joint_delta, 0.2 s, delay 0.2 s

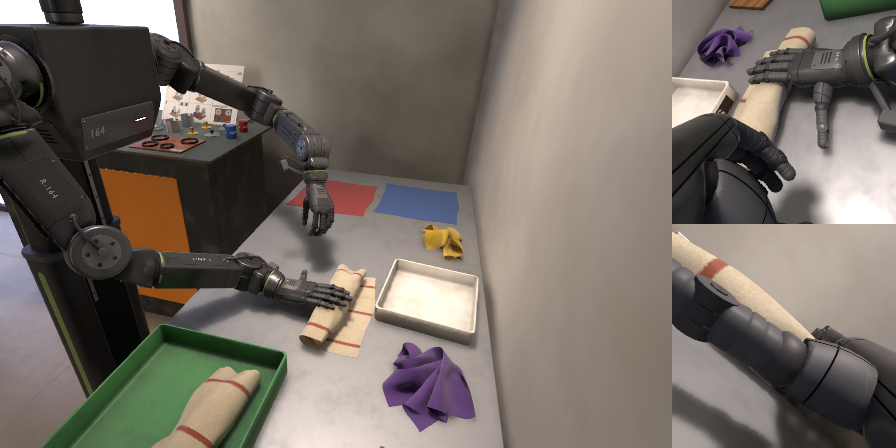R joints 24 5 -62 58 -62 -47 105, 568 -6 790, 58 0 -81, 81 0 58, 81, tips 102 1 27, 21 119 82, 4 129 86, -15 121 83, -33 104 70. L joints 49 49 -69 98 73 -56 1, 479 163 912, -26 0 -97, -69 70 19, 33, tips 13 -16 104, 18 -62 105, 3 -62 105, -11 -62 102, -23 -64 91. Torso joints 829. Base. Camera 755 -643 1383, -22 85 -48, 97 26 3

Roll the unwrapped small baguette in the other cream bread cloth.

R523482504451500523514500t500499500i501498503m500499501r501499501l500499502 L500499500499501500499500t500500500m500500500r501500500l500500500 B500500500
